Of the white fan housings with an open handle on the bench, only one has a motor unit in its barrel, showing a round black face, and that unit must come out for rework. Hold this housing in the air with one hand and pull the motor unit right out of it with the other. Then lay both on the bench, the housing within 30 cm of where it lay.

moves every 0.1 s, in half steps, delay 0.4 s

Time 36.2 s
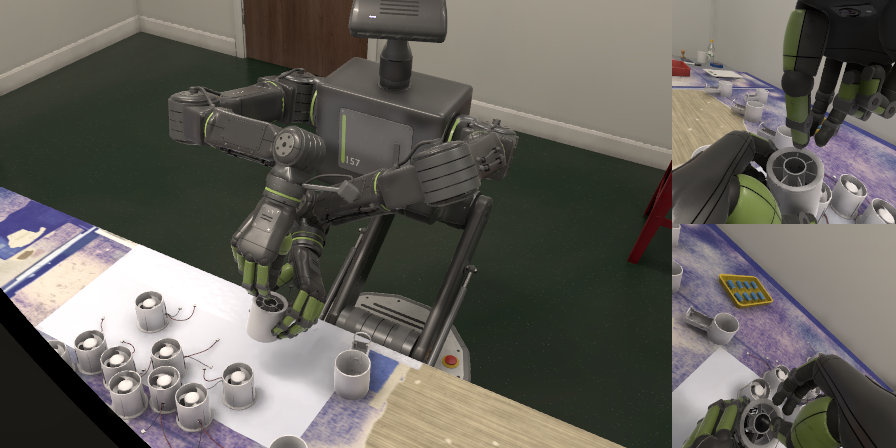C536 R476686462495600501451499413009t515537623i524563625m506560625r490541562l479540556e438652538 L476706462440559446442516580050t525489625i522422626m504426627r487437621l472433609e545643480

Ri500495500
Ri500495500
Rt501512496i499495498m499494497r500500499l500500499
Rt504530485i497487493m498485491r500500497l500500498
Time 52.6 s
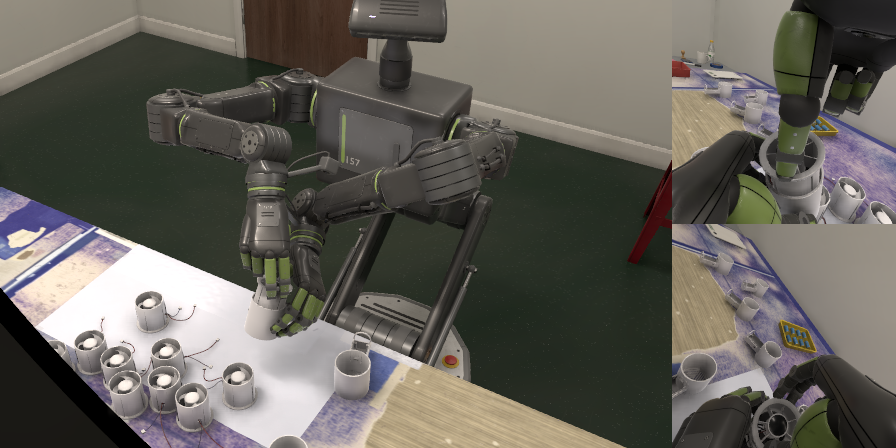C536 R480686464499600491507491401040t512514625i525569626m506569625r490543556l478542551e426657547 L476705462440558445442516580050t525488625i523422626m504426626r487438621l472433609e545642481

R506478504
R504486504
hold
hold
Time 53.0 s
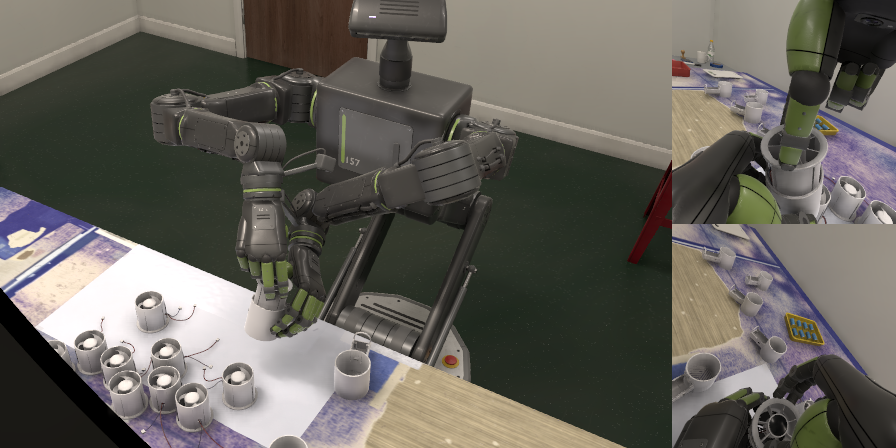C536 R480684464503600501505501400040t512514625i525569626m506569625r490543556l478542551e429656544 L476705462440558445442515580050t525488625i523422626m504426626r487438621l472433609e545643480

hold
R504488504500500500500
R504480506502500498500 L502498504
R496476498506500492500 L510498508504500494500t499443477
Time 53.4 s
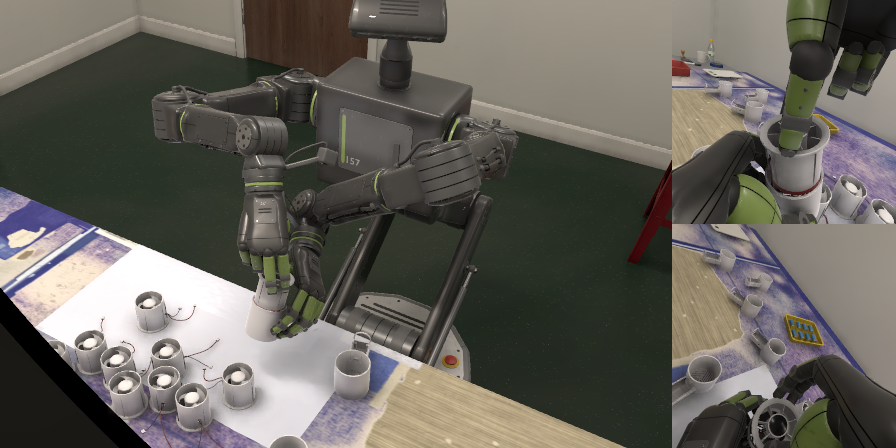C536 R481682464503600501505501400040t512514625i525569626m506569625r490543556l478542551e430655544 L476706462440559446442515580050t525489625i523422626m504426626r487438621l472433609e545643480

R482480488510500486500t508548482i496477492m499480491 L518496514510500486500
R468484478514500480500t507541487i497481494m500484493l500500499 L528494520514500480500
R458490470516500478500m500484494 L538494528516500476500
R452498466516500478500t507545485i497479493m500482493 L546494534516500478500
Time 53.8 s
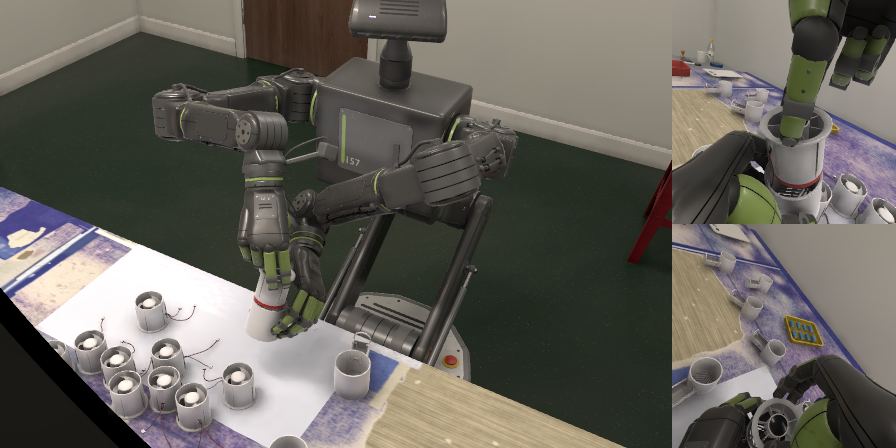C536 R481680465504600502505502400040t512514624i525569626m506569625r490543556l478542551e430653544 L476706463440559446443515580050t525489625i523422626m504426626r488438621l472433609e545643480

R450504470514500480500t507549481i496477491m499480491 L546496534514500480500
R452516504508498488500t507551479i496476491m499479490 L530504518508500486500
R458528540502496496500m499479491l500500501 L512514500504500494500
R460544558500494498500t506549482i498479493m499481492 L502526494
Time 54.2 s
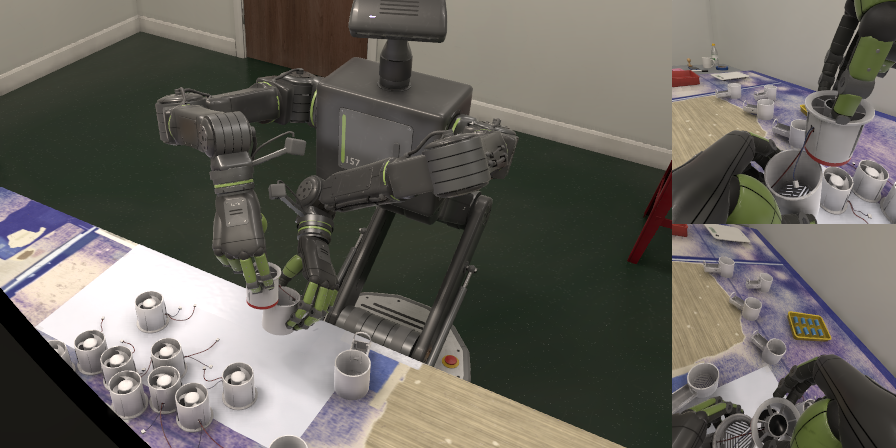C536 R475677460517598511506511401040t513514625i525569625m506568624r490543555l478542550e432655542 L482706467449571452445515582050t525489625i523422626m504426626r488438621l472433609e549639480

R466558560500494498500t505542487i499482495m500485494 L500532498502500498500
R484572546502494498500t505538489i499484495m500486495l501500500 L500534500
R502582530502494500500t505541487i498483494m500485494 L500534500t500443477r500502499
R512584518502494500500t505540488i497483495 L502530500
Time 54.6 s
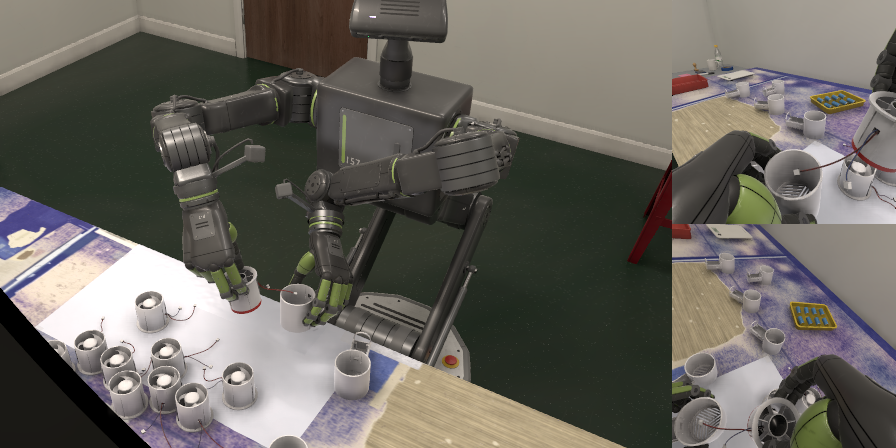C536 R464682462526595519510517402039t513514625i523568625m506568624r490543555l478542551e429659543 L489708470457580458446515583050t525489625i523422626m504426626r488438621l472433609e552638480

R514574512502494498500t505539489i497484495m499486495 L502524500502500498500
R512558508502494498500 L502516500
R510540506 L502512502t500443477r501503499
R506520504 L502506502
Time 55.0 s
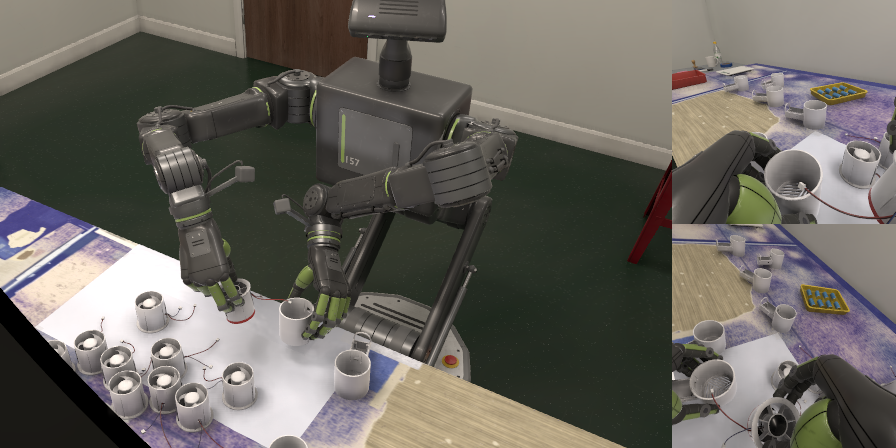C536 R461696470526594520514517402039t513514625i524568625m507568624r490543555l478542551e420669552 L489715470458580458446515583050t525489625i523422626m504426626r488438621l472433609e549642479

hold
hold
hold
hold
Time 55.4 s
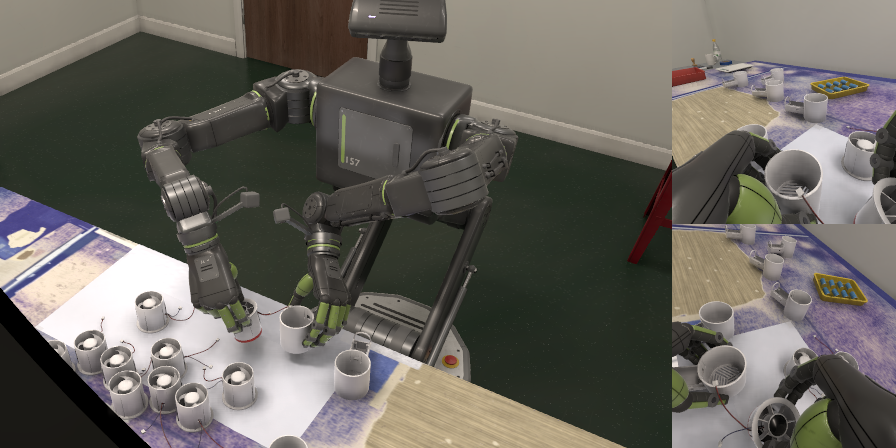C536 R463710472527594523518518403040t513514625i523568625m506568624r490543555l478542551e419676554 L489720470458581459447515583049t526489625i523422626m504426626r488438621l472433609e548645478

hold
R502500506500500504500 L502502500
R500504510502500510500 L502506500500500498500
R496506514502500512500 L502512502
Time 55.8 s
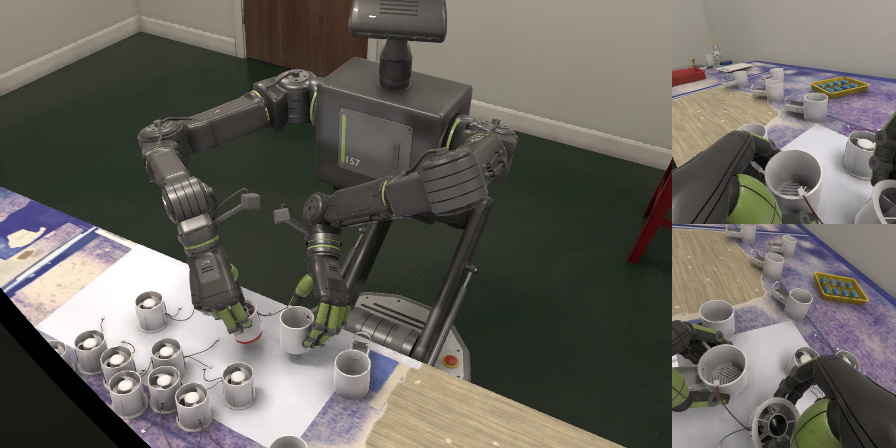C536 R463711472527594523518518403040t513514625i523568625m506568624r490543555l478542551e419677554 L489720470458581459447515583049t527489625i523422626m504426626r488439621l472433609e548646478

R498508514502500514500 L502514502502500498500
R498510514502500514500 L504514500502500498500
R500512512502498514500 L504512500502500496500
R500512508502500514500 L504512500
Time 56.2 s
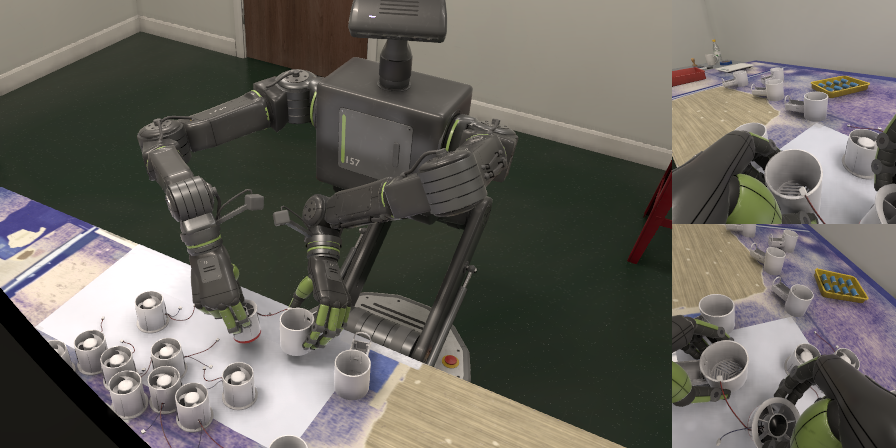C536 R463712473523595523517520403040t513514625i523568625m506568624r490543555l478542551e418676554 L489721470459582459447515583049t527489625i523422626m504426626r488439621l472433609e548646478

R502512504502500512500 L502510500
R504512502 L502506500
R502510502 L502504500
R502506502 L502502502
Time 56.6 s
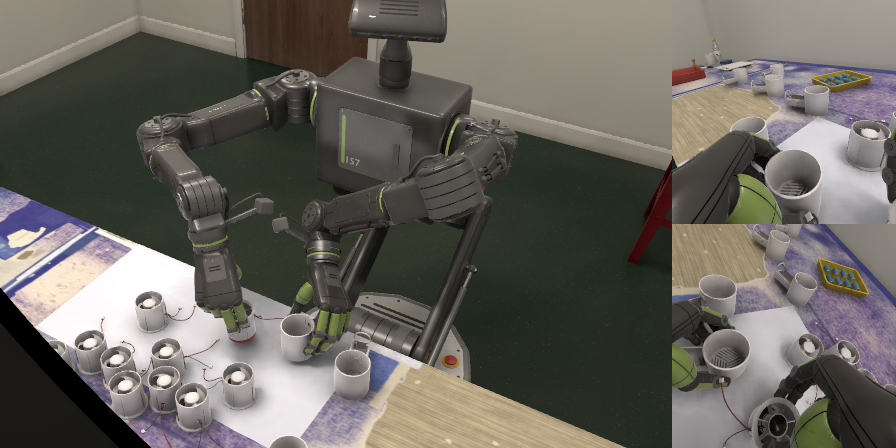C536 R462715476513596525515523404040t513514625i523568625m506568624r490543555l478542551e418675555 L489725470461583460447515583049t527489625i523422626m504426626r488439621l472433609e547648478

hold
hold
Lt497443477i497535489r500501500
R500500500t504538490 Lt498454486i497527493m501515495
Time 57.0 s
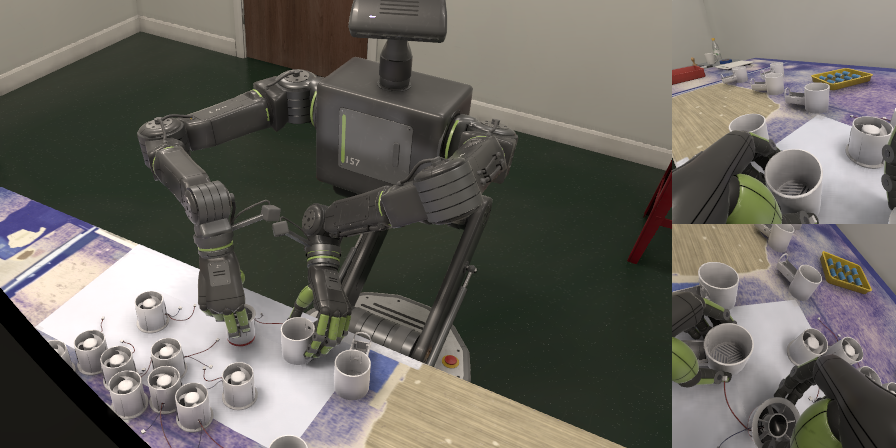C536 R462717476509596525514524404040t513514625i523568625m506568624r490543555l478542551e418675554 L490726470461583460447515583049t527489625i523422626m504426626r488439620l472433609e546649478

Rt503527495i499492498m500494498r500499502l500499501 Lt498484499i500509499m500505499r500501500
Rt502507499i500509501m500510501r500499504l501498505 Lt500501500i502499500m500499500r500499500l500499500
Rt501493500i500520501m500520501r500498508l500499505 Lt499503500i502497500m500497500r500496500l500496500
Rt501489500i500520500m500520501r500499505l501498507 Lt499504499i501495500m500495500r500494500l500494500
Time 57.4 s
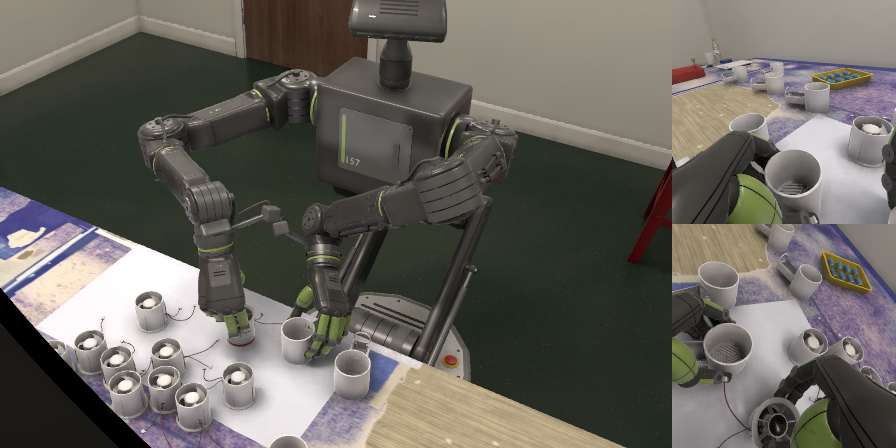C536 R462717476509596525514524404040t513514625i523568625m506568624r490543555l478542551e418675554 L490726470461583460447515584049t528488624i522422626m504427626r488439620l472433609e546649478

Rt501487500 Lt493512499i500485499m501484499r500480501l499479500
R502498502t501491499i500504499m500504500r500500502 Lt489514499i499481499m501482499r500473502l498475498
Rt500498500l500500501 Lt490508500i499490499r500479501l500481497
Rt500501500i500499500r500500502 Lt494500500i499500499m500495499r500486499
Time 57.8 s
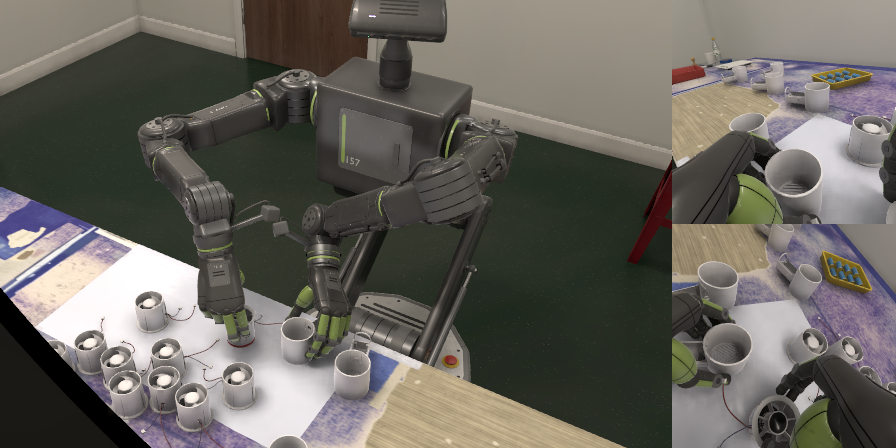C536 R462717476509596526514524404055t515512625i523582626m506582625r490541562l478540555e419675554 L490727470461583460447515584055t528492624i523419626m503424626r488437620l472431609e546649478

Rt500503500r500500502 Lt497497501i499504500r500494499
R502496500t500502500 L502496502
R502482502r500499501 L506484510t499498500
R502466502 L512466518
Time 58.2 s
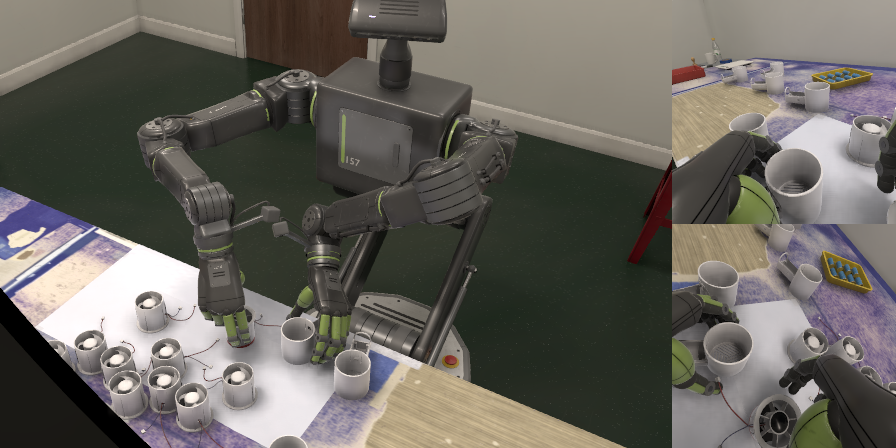C536 R462718476509596525514524404073t515502624i523590625m506590625r490541564l479539559e418676554 L490727470461583460447515584084t518504624i522403625m504406626r488411622l471406607e546649478

R498446504 L518444524
R494432504 L524426526
R492422506 L526416524
R490420508 L526412520e538438516
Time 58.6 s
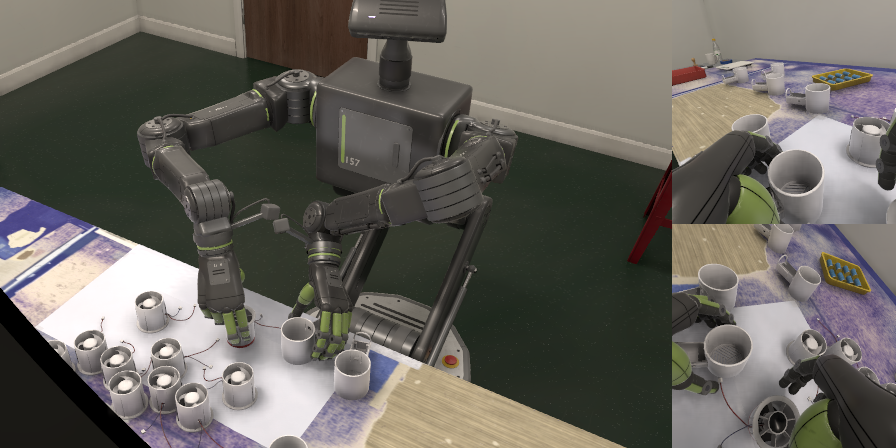C536 R462716476509596525514524404070t515504624i523589625m506590625r490541566l479539560e418675554 L490726470461583460447515584080t516501624i521406625m504406625r488406621l472405607e546649478

R490434508 L522426516e532436524
R492452506 L516444512e522442528
R496476504 L508472506e510468518
hold
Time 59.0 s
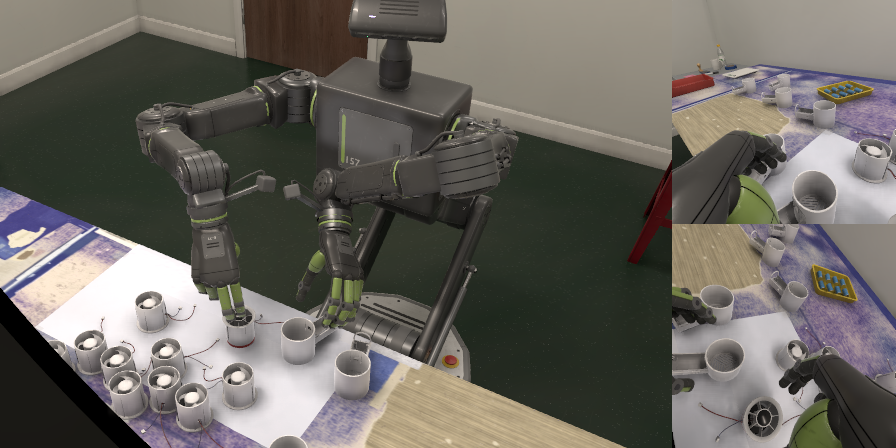C536 R460701477509596525514524404070t515504624i523589625m506590625r490540566l479539560e418668554 L495709476461583460447515584079t516500624i521406625m504406625r488406621l472405607e552639479

R502498500
hold
L502498502
hold
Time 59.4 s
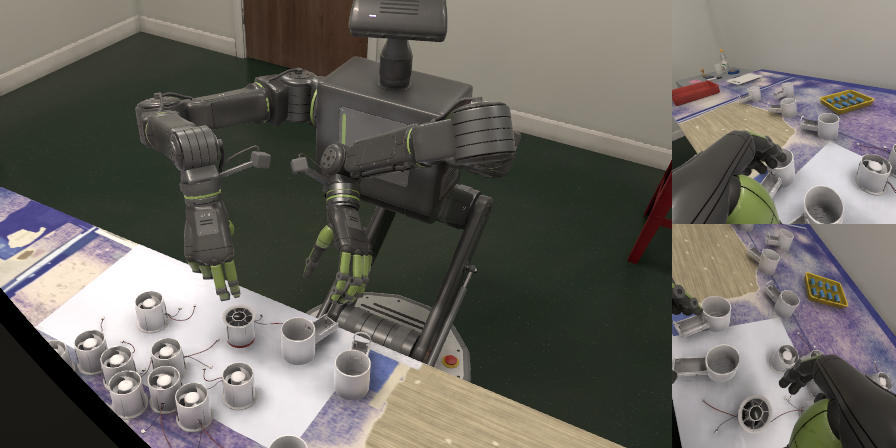C536 R459692478509596525514524404070t515504624i523589625m506590625r490540566l479539560e419663554 L498699478461583460447515584079t516500624i521406625m504406625r488406621l472405607e557627484

hold
hold
L502498502
hold
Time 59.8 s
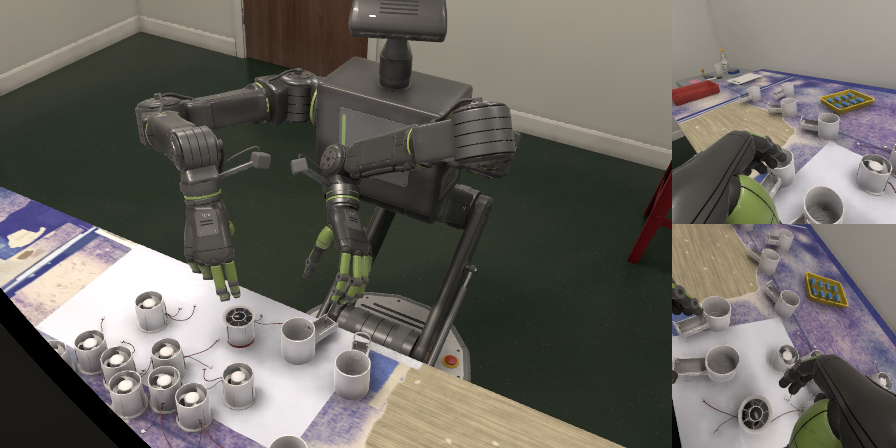C536 R459692478509596525514524404070t515504624i523589625m506590625r490540566l479539560e419663554 L498699478461583460447515584079t516500624i521406625m504406625r488406621l472405607e557627484

hold
L500498502
hold
hold
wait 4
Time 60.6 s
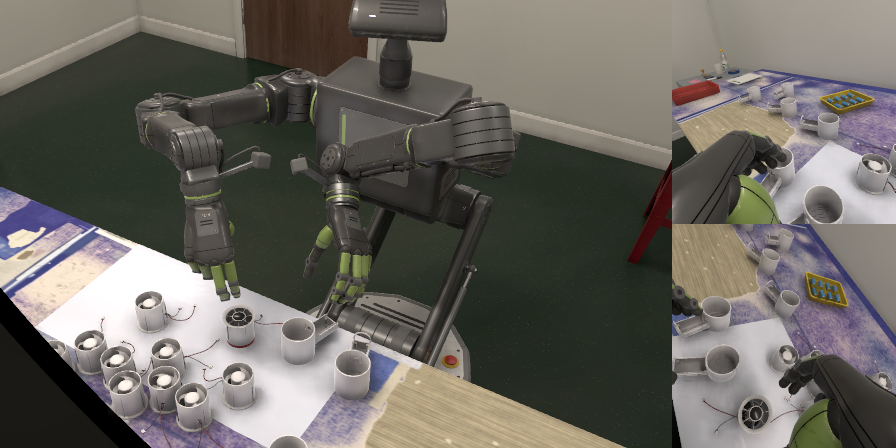C536 R459692478509596525514524404070t515504624i523589625m506590625r490540566l479539560e419663554 L498699478461583460447515584079t516500624i521406625m504406625r488406621l472405607e557627484

hold
hold
hold
hold
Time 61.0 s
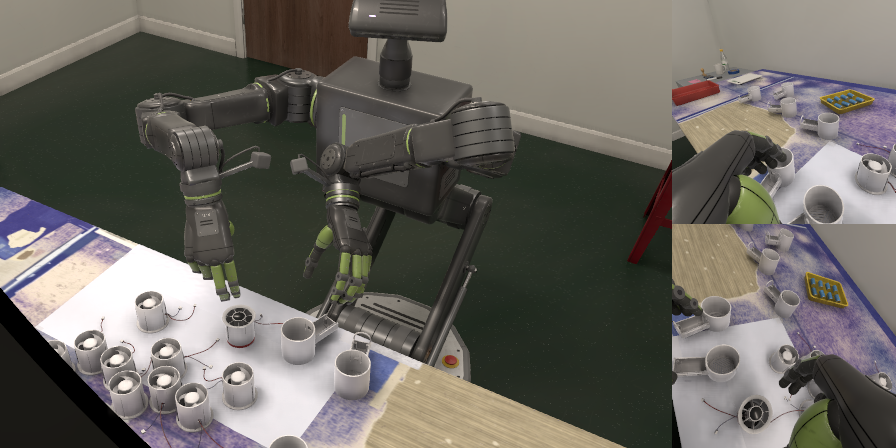C536 R459692478509596525514524404070t515504624i523589625m506590625r490540566l479539560e419663554 L498699478461583460447515584079t516500624i521406625m504406625r488406621l472405607e557627484

hold
hold
hold
hold
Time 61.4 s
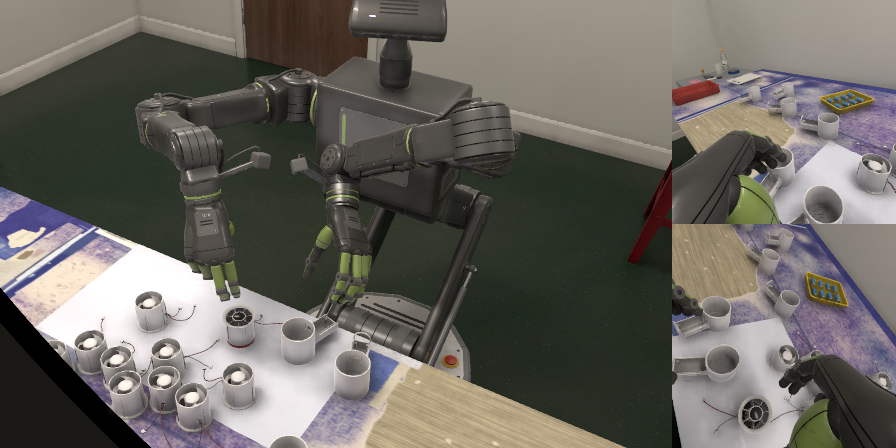C536 R459692478509596525514524404070t515504624i523589625m506590625r490540566l479539560e419663554 L498699478461583460447515584079t516500624i521406625m504406625r488406621l472405607e557627484

done
